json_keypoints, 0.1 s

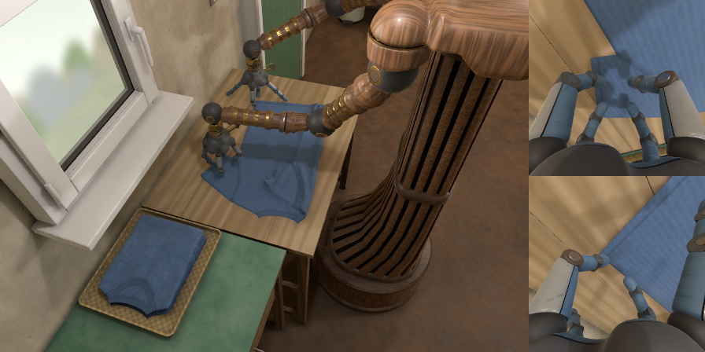R 687 -285 828, 0 0 -100, -10 100 0, 45, tips 0 -33 179, 146 0 157, 0 32 179, -144 0 159. L 696 143 827, -1 -1 -100, -95 -30 1, 60, tips 0 40 179, 40 0 179, 0 -40 179, -40 0 179. Base. Camera 98 1173 2135, 24 -59 -77, -95 -31 -6
{"right": {"points": [687.2, -285.0, 948.4, 690.6, -317.6, 828.5, 684.2, -253.1, 828.3], "thumb": [0.0, -32.6, 178.6], "index": [146.0, 0.0, 157.4], "middle": [-0.1, 31.8, 178.5], "ring": [-144.1, 0.0, 159.3]}, "left": {"points": [697.0, 143.7, 946.8, 657.8, 130.9, 827.2, 734.3, 154.8, 826.5], "thumb": [0.0, 39.9, 179.0], "index": [39.8, -0.2, 178.8], "middle": [-0.1, -39.8, 179.3], "ring": [-39.8, 0.0, 179.1]}, "base": [0.0, 0.0, 0.000]}

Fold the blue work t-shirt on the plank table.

{"right": {"points": [687.1, -285.2, 948.4, 690.5, -318.0, 828.5, 684.1, -253.3, 828.3], "thumb": [0.0, -32.7, 178.5], "index": [146.4, 0.0, 157.5], "middle": [-0.1, 32.1, 178.6], "ring": [-146.4, 0.0, 157.8]}, "left": {"points": [704.8, 141.5, 942.3, 666.9, 129.3, 822.3, 743.1, 152.5, 822.4], "thumb": [0.0, 40.0, 179.0], "index": [39.9, -0.2, 179.2], "middle": [-0.1, -39.9, 179.3], "ring": [-39.9, 0.0, 179.1]}, "base": [0.1, 0.0, 0.000]}
